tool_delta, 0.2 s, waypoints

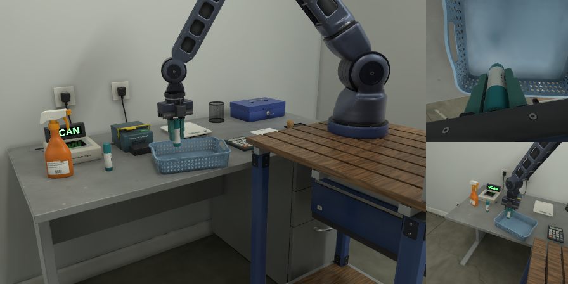R -129 351 1220, 0 100 0, 84 0 55, 24. Camera 464, 0 29 96, 100 1 0

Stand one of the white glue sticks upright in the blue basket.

R499499543500500500476
